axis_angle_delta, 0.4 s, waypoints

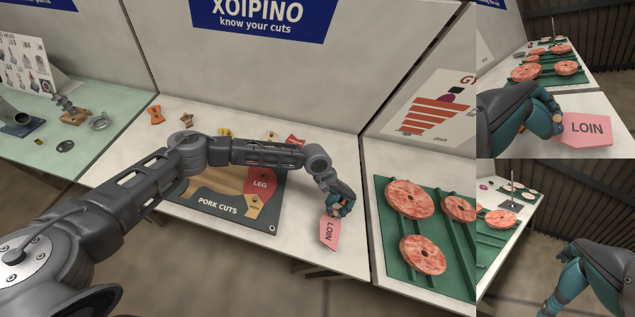R 360 -388 247, 15 13 -98, 21 -97 -9, 96, tips 15 -12 123, 21 106 124, 4 106 125, -13 107 122. L 573 -49 59, -32 -29 -90, -67 74 0, 9, tips 15 -33 124, 24 -57 126, 6 -57 125, -10 -41 57. Base. Head 43 55. Camera 213 50 645, 42 40 -82, 69 -73 0

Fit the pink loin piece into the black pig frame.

right position: 0.0 0.0 0.0
left position: 0.1 0.1 0.8; rotation: -0.27 0.91 -0.32 0.1; gripper: 0.0; thumb: 0.2 -1.2 -0.4; index: -0.1 0.7 -0.2; middle: 0.0 0.6 -0.3; ring: -0.1 -0.2 -0.1
base: 0.0 0.0 0.0
